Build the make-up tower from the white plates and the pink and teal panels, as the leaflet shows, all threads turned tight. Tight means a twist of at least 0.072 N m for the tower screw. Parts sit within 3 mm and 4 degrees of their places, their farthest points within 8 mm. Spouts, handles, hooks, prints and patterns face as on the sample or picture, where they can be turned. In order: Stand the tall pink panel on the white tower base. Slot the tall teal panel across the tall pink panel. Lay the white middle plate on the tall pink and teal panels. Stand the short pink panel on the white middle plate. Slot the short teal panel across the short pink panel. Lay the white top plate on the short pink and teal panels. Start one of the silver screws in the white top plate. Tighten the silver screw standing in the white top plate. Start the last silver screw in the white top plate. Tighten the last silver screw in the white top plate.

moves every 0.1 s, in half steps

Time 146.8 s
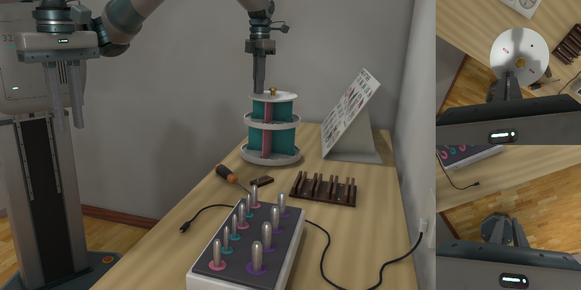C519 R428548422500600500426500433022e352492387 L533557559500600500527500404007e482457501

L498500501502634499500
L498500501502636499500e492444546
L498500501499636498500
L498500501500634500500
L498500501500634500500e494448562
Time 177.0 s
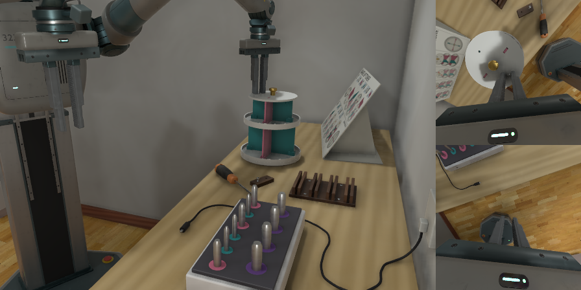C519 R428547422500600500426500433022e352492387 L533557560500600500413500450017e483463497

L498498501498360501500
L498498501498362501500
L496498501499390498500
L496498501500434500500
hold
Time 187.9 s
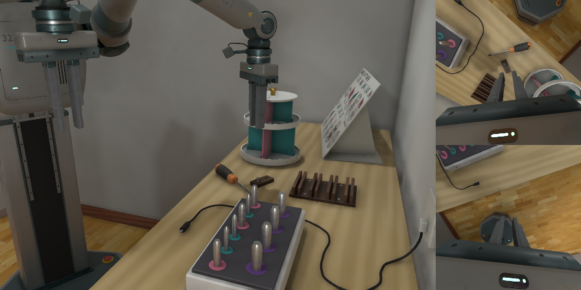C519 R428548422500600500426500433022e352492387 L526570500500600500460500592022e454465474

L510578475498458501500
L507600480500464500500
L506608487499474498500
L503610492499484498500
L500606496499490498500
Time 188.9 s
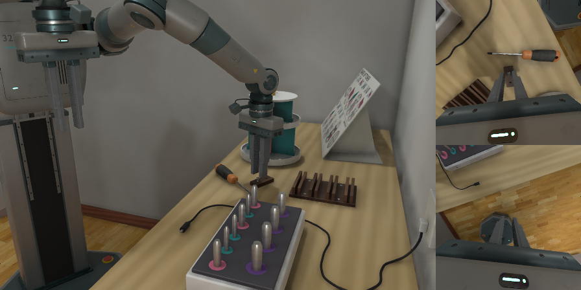C519 R428548422500600500426500433022e352492387 L528604495501600500437500578022e462488470

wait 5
L501498502
hold
hold
hold
L497492503497500499500
L495486504493500494500
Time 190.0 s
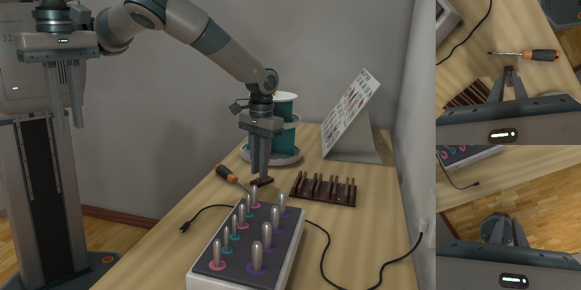C519 R428548422500600500426500433022e352492387 L528604495501600500437500578022e463488470

L493482505486500490500
L493484505482500486500
L495498504485500489500
L499512503
L500516500497500497500
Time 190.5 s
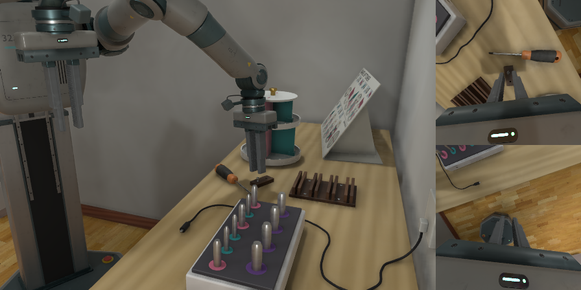C519 R428547422500600500426500433022e352492387 L527603496508599490438513577022e463483472

L500510500
hold
hold
L498492501503500503500
L500486500507500506500
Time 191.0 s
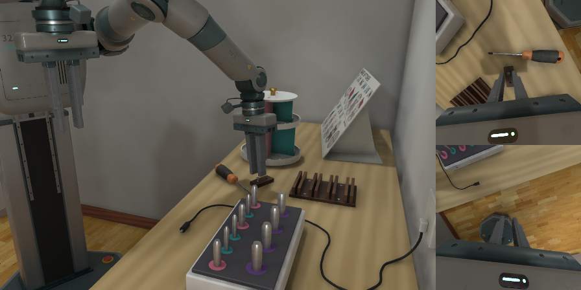C519 R428548422500600500426500433022e352492387 L527604496509599490438513577022e463484472

L499482498512500510500
L499484498516500513500
L500498500515500511500
L498514501
L499516503
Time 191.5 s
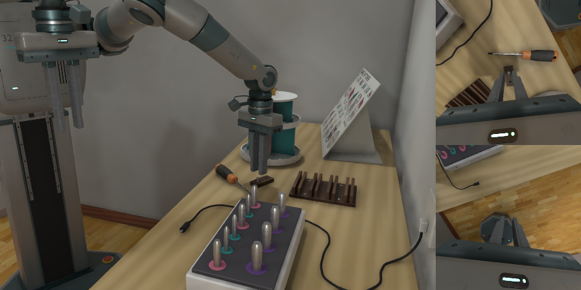C519 R428548422500600500426500433022e352492387 L528602495501600499437501578022e462487470

hold
L499500503500500500500
hold
hold
L497494503497500497500
L497488503493500494500
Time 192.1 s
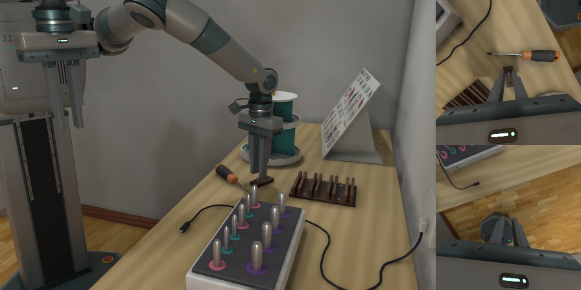C519 R428548422500600500426500433022e352492387 L528604495500600500437500578022e462488470

L495482504485500489500e505462513
L495480504479500484500e506458515
L496496506482500487500e512474515
L499514503490500491500
L500520500
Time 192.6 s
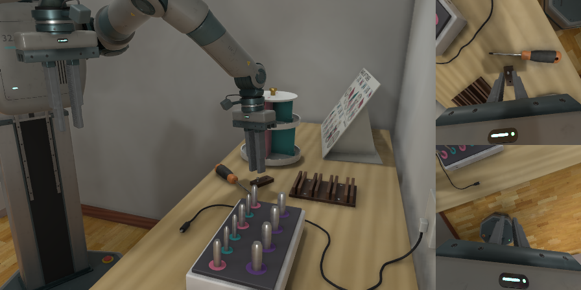C519 R428547422500600500426500433022e352492387 L527603496509599489438514577022e463481473

hold
hold
hold
hold
hold
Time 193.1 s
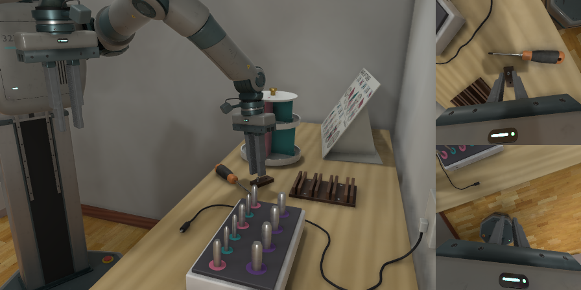C519 R428547422500600500426500433022e352492387 L527604496510599489438515577022e464482473

L500492500503500503500
L500486500507500506500
L499480498513500512500
L500482500518500514500
L500498500518500513500
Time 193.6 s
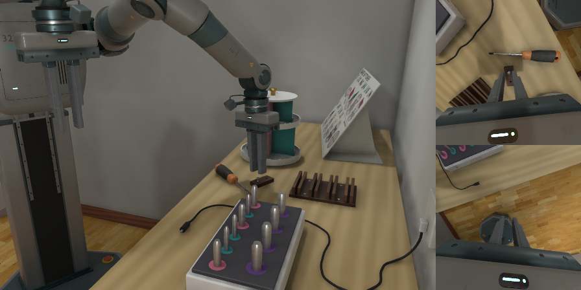C519 R428547422500600500426500433022e352492387 L527602495504600495437506578022e463483472

L501514502512500508500
L498518501
hold
hold
hold
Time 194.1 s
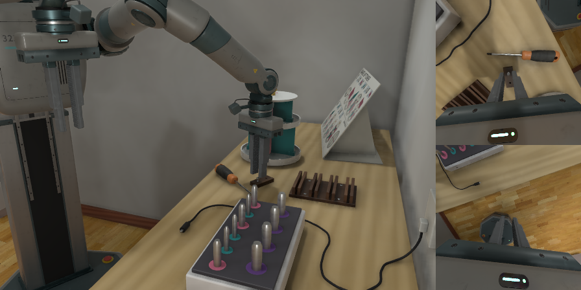C519 R428548422500600500426500433022e352492387 L528604495500600500437500578022e463487471

L499502503
L499508503
L499514503
L498514501
L498512501
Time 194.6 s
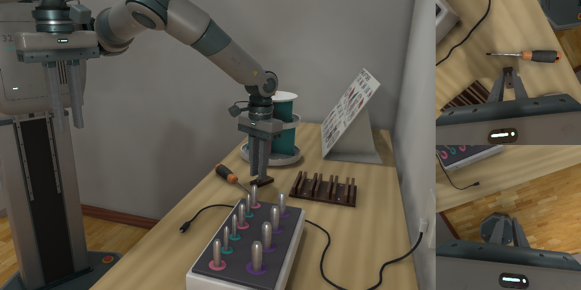C519 R428548422500600500426500433022e352492387 L528606496500600500437500578022e463488471

L498508501
L499504503
hold
hold
L498498501500500500478
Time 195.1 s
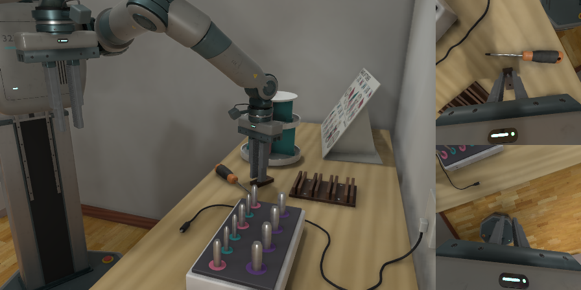C519 R428548422500600500426500433022e352492387 L528608496500600500437500578022e464489471

hold
hold
hold
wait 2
L499482503
L499460503
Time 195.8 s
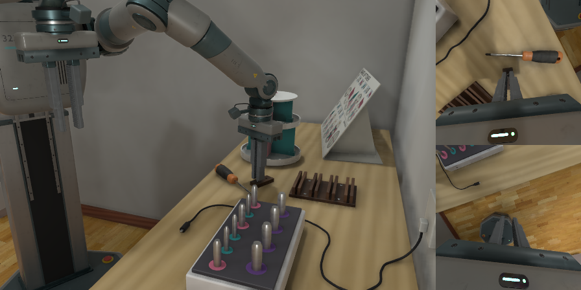C519 R428548422500600500426500433022e352492387 L528607496500600500437500578007e464489471

L498428501e487454505
L496406501
L498392501
L499388503
L504388505
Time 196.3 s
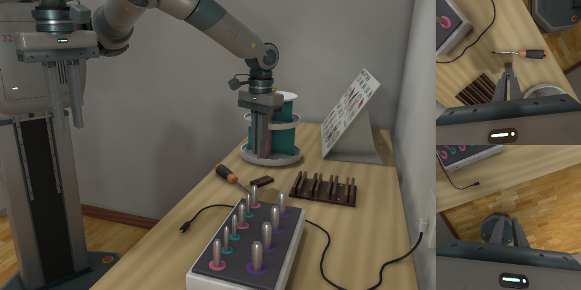C519 R428547422500600500426500433022e352492387 L528586496500600500437500578007e459477472

L507388508500498500500
L513388512500494500500
L522388519500492500500e500450523
L540396532501486502500e523456534
L560406546501480502500
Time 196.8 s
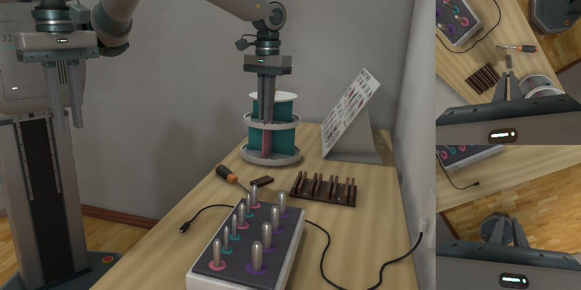C519 R428547422500600500426500433022e352492387 L533562499500600500433500574007e456464476

L576428565500474500500
L586446581500470500500
L581458596500466500500
L572460605500464500500
L558460615499464498500
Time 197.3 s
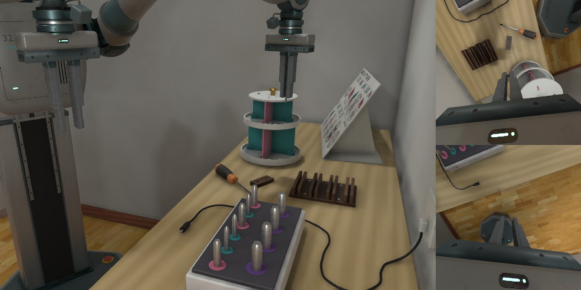C519 R429548422500600500426500433022e352492387 L550551518499600500417499556007e472462488

L545460620499464498500e563486566
L532460625499464498500
L521466623500466500500
L510492612502470499500
L505522592502476499500
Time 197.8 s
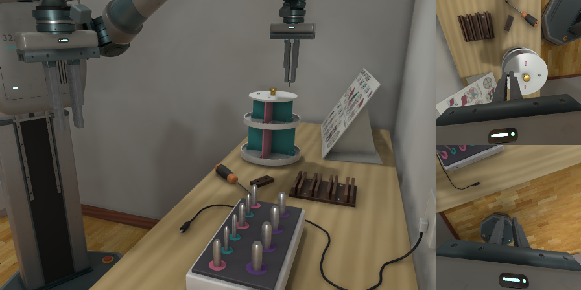C519 R428547422500600500426500433022e352492387 L556545542500600499406500535007e483458502

L501544559
L499546530
L497532510500498500500
L496514501
hold
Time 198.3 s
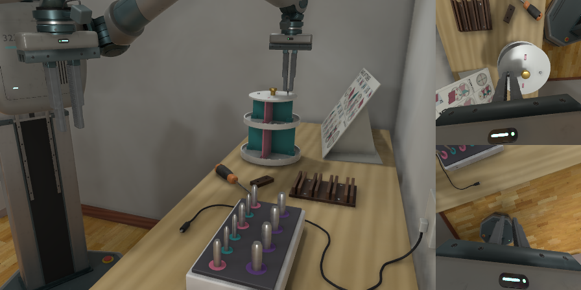C519 R429548422500600500426500433022e352492387 L556553549500600500404500529007e488462505

hold
hold
hold
L496496500
L495496498
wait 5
L497498499
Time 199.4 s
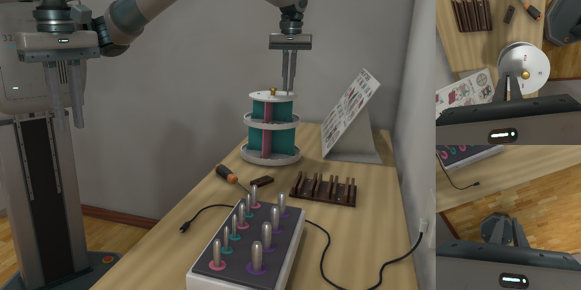C519 R429548422500600500426500433022e352492387 L556553549500600500404500529007e488462504

L499500496
hold
L497504499
L498504501
L496508501
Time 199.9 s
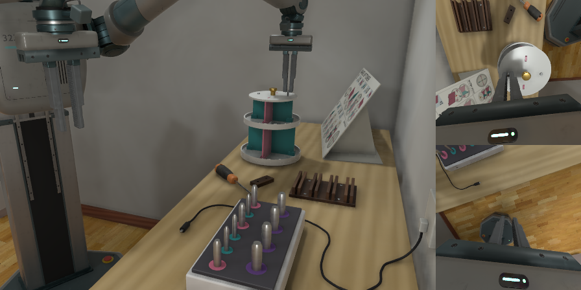C519 R429548422500600500426500433022e352492387 L556554548500600500404500529007e488463504

L498508501
L496510501
L498510501
L496508501
L497506499
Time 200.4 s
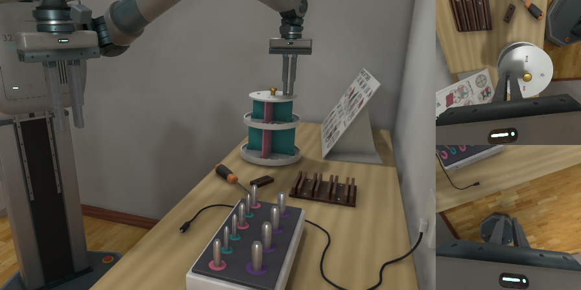C519 R429548422500600500426500433022e352492387 L556557549500600500404500529007e489464504

hold
hold
hold
L496498500499546498500e498484511
L496498500499594498500
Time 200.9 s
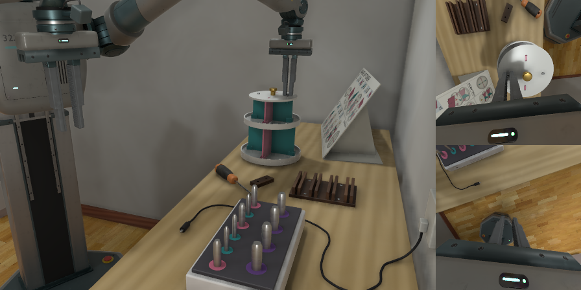C519 R429548422500600500426500433022e352492387 L556557549500600500409499541007e489464504

L496498500499628498500
L497498499499638498500e498454539
L497498499499640498500
L497498499498640501500
L496498500498640501500
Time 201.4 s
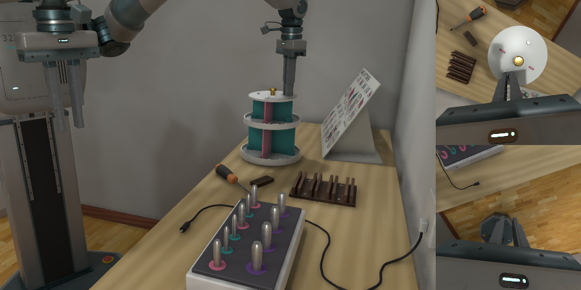C519 R428547422500600500426500433022e352492387 L556557549500600501488499599007e488454513

L496498500498640501500e502454561
L496498500498640501500
L496498500498638501500
L496498500498638501500
L496498500498638501500
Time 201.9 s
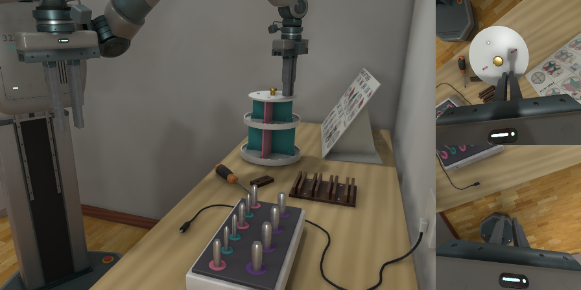C519 R429548422500600500426500433022e352492387 L556557549500600501573500568007e487444526

L497500499498640501500
L497500499498640501500
L497500499498640501500
L497500499498638501500
L497500499498638501500
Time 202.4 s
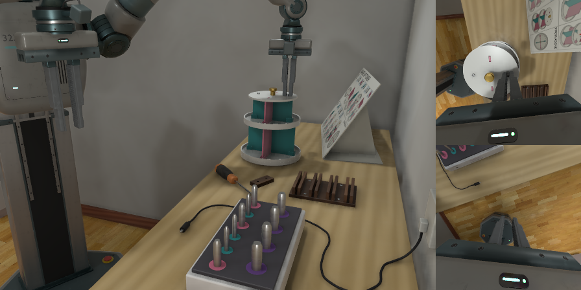C519 R428547422500600500426500433022e352492387 L556557549500600501592500461007e488438543

L497500499498638501500
L498500501498640501500
L498500501498632501500
L497500499498592501500
L497500499499548498500
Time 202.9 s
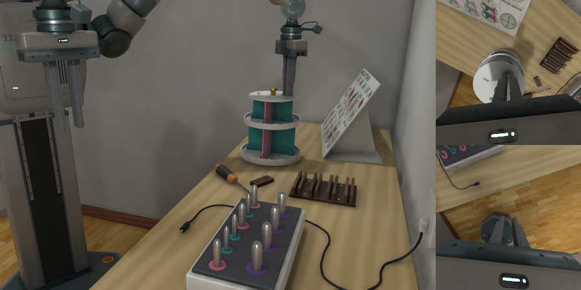C519 R429547422500600500426500433022e352492387 L556557549500600500526500403007e490437560

hold
L497500499500502500500
hold
hold
L496500501
L496500501498498501510
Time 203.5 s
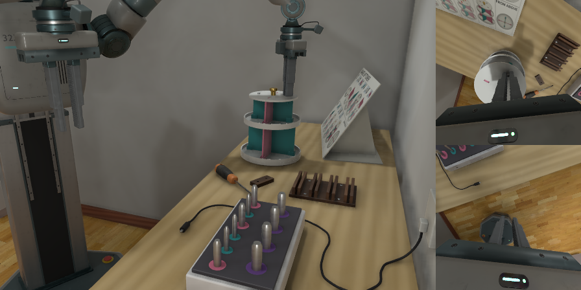C519 R428548422500600500426500433022e352492387 L556557548500600501522501402007e490437561

L497498503
L497494503500490500500
L498492505500452500500
L495492504500408500500
L496496501500374500500
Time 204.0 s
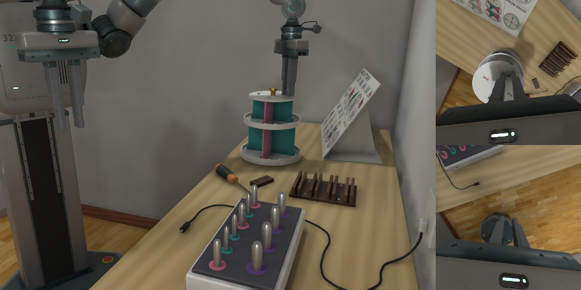C519 R429547422500600500426500433022e352492387 L556557549500600500536500407017e489437558

L497496499500362500500
L498498501502360499500
L498498501500362500500
L496498501500362500500
L496496501500362500500
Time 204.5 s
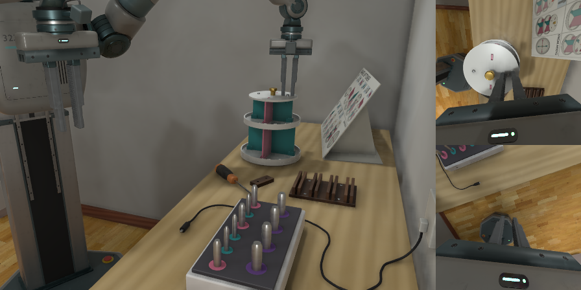C519 R429548422500600500426500433022e352492387 L556557549500600500600500493017e488439540

L496496501500360500500
L498496501502360499500
L498498501502362499500
L498498501500362500500
L498498501500362500500e503546435
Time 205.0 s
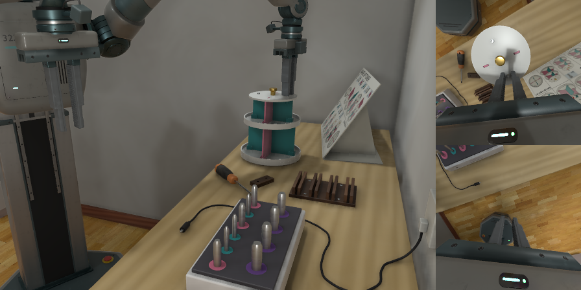C519 R429548422500600500426500433022e352492387 L556557549500600500556500583017e488446523

L498496501500360500500
L498496501502362499500
L498498501502362499500
L496498500500362500500e504554447
L496498501500360500500
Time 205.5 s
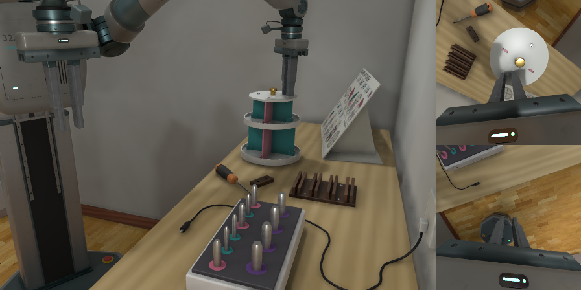C519 R429547422500600500426500433022e352492387 L556557549500600500466500594017e488456510

L496496501500360500500
L498498501500360500500e505552462
L498498501500362500500
L498498501500362500500
L496496501500360500500e504548471
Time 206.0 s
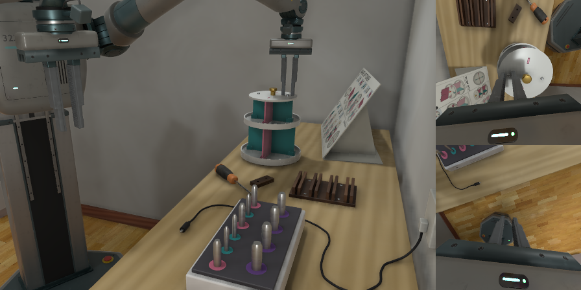C519 R429547422500600500426500433022e352492387 L556557549500600500400500508017e489466503

L496498500500360500500
L496498501500360500500
L496498501500360500500e506544481
L498496501500360500500
L497496499500368500500
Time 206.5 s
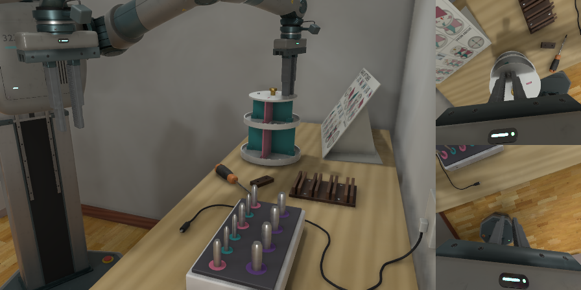C519 R429548422500600500426500433022e352492387 L556557549500600500435500424017e490475498

L498498501500408500500
L498498501500452500500
hold
L496496501500498500482
hold
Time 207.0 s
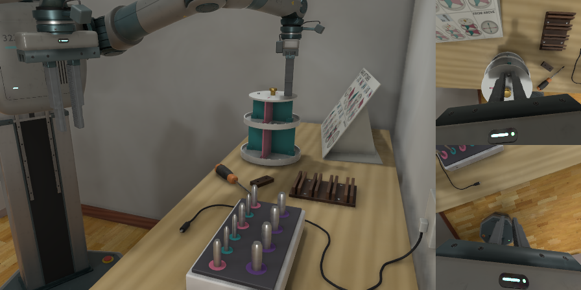C519 R429548422500600500426500433022e352492387 L556557549500600500482500402012e490479496

hold
hold
L496498501500508500500
L496498501500546500500
L496498501500590500500e497476510
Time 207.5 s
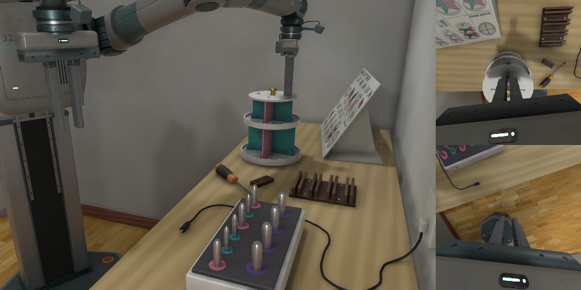C519 R429548422500600500426500433022e352492387 L556557549500600500468500405007e490479497

L498498501500624500500
L498498501500636500500
L498498501500640500500
L498498501500640500500e497460520
L496498501500640500500
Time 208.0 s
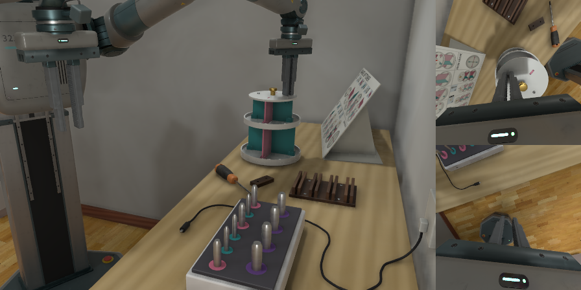C519 R428547422500600500426500433022e352492387 L556557549500600500403500478007e489471500

L496498501500640500500
L496498501500640500500
L496498501500640500500e497456533
L498498501500638500500
L498498501500638500500
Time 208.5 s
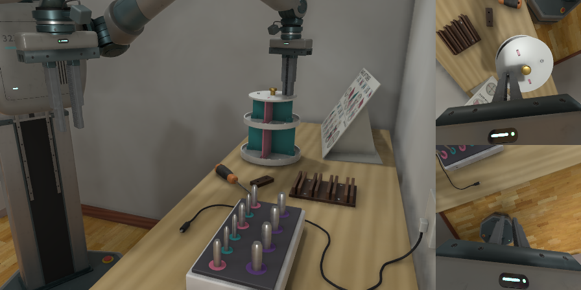C519 R428548422500600500426500433022e352492387 L556557549500600501432500573007e488460507

L498498501500640500500
L497498499500640500500
L497498499500640500500e501454553
L497498499498640501500
L496498501498640501500
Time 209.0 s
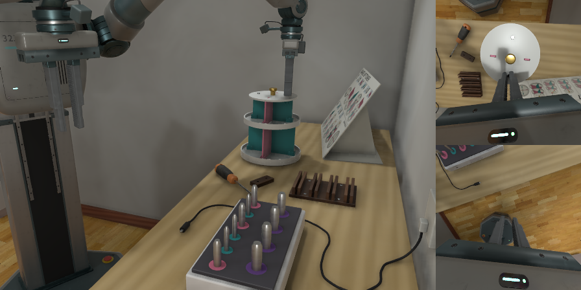C519 R429547422500600500426500433022e352492387 L556557549500600500530500596007e488450517

L496498501500640500500
L498498501500638500500
L497498499500638500500
L497498499498638501500
L497498499498640501500
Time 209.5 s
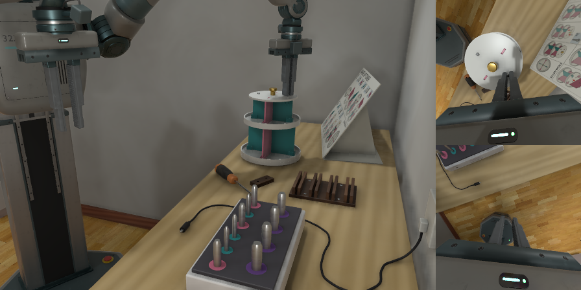C519 R429548422500600500426500433022e352492387 L556557549500600501597500522007e487441532

L496498500498640501500
L496498500498640501500
L496498500498638501500
L496498500498638501500
L496498500500638500500
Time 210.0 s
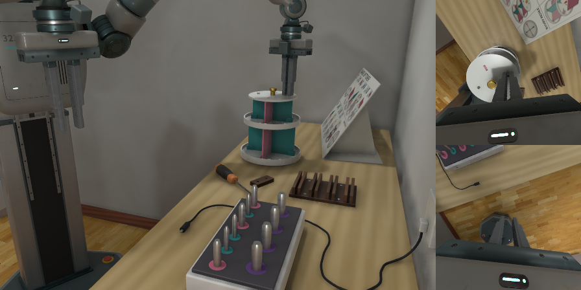C519 R429548422500600500426500433022e352492387 L556557549500600500568500427007e488437550

L496498500500632500500
L497498499500592500500
L497498499498548501500
hold
hold
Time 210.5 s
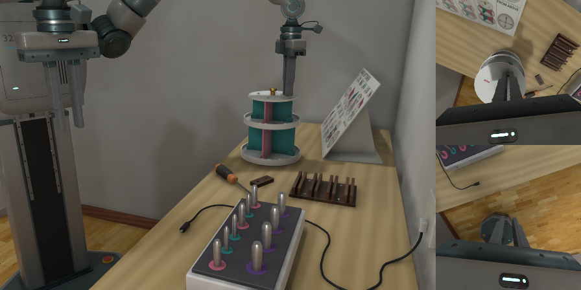C519 R429548422500600500426500433022e352492387 L556557549500600500523500403007e489437561

hold
L497498499500498500510
hold
hold
L496498501
L496498501500494500500
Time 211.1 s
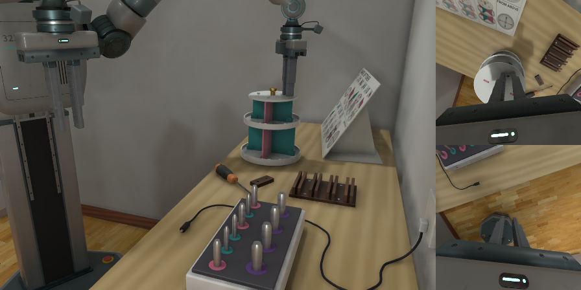C519 R429548422500600500426500433022e352492387 L556557549500600500523500403017e489437560

L496498501500454500500
L496496501500410500500
L498496501500376500500
L497496499500364500500
L498498501500360500500
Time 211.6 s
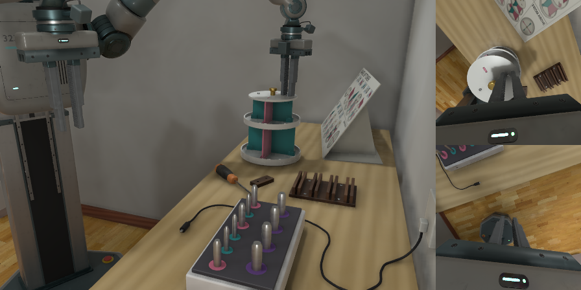C519 R429548422500600500426500433022e352492387 L556557549500600500576500435017e488437550

L498498501500360500500
L498496501500360500500
L498496501502362499500
L496496501502362499500
L496498501502362499500
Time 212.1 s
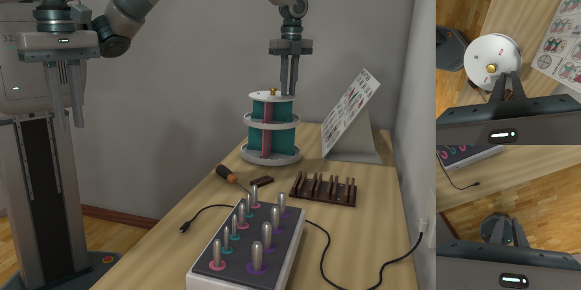C519 R429547422500600500426500433022e352492387 L556557549500600500597500524017e488442532

L498498501499362498500
L498498501499362498500
L498496501500362500500
L496496501500360500500e504550437
L497496499500360500500
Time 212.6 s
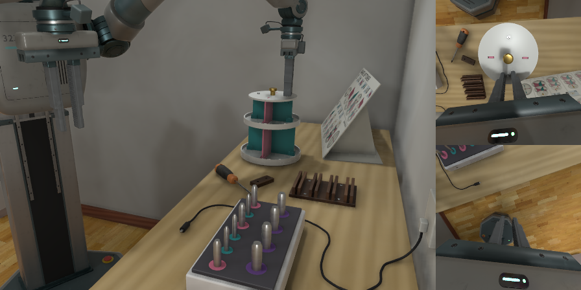C519 R429547422500600500426500433022e352492387 L556557549500600500518500598017e488451517

L496498501500360500500
L496498501500362500500
L496498501500362500500e505552456
L498498501500362500500
L498496501500360500500
